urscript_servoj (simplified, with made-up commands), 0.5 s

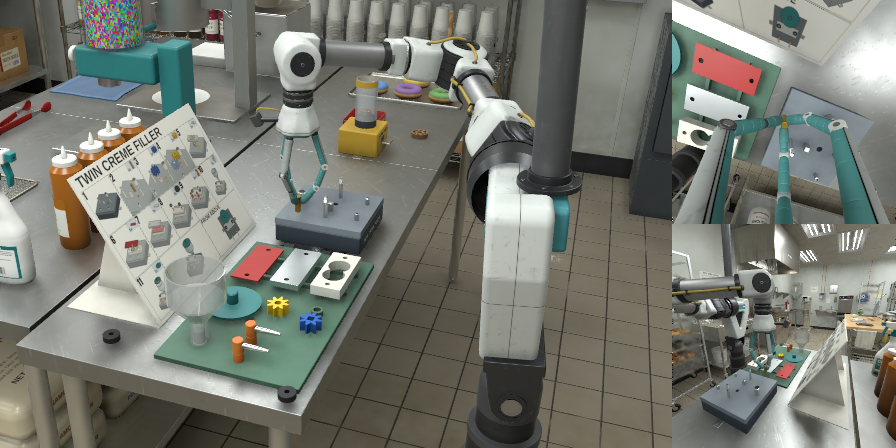R joints 123 76 -111 104 -82 96 -48, 450 -383 108, 0 1 -100, -27 -96 -1, 7, tips 0 -9 199, 9 5 199, -10 6 199. Torso joints 321. Base. Camera 101 1039 808, 16 -87 -46, -98 -20 2
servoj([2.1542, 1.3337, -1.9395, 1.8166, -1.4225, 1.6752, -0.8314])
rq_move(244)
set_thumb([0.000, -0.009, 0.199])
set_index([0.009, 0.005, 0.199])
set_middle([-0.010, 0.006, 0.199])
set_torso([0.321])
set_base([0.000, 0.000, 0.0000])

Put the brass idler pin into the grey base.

servoj([2.1875, 1.5963, -1.8750, 1.8259, -1.5208, 1.8217, -0.6955])
rq_move(255)
set_thumb([0.000, -0.001, 0.196])
set_index([-0.001, -0.001, 0.195])
set_middle([0.001, -0.001, 0.195])
set_base([0.000, 0.000, 0.0002])
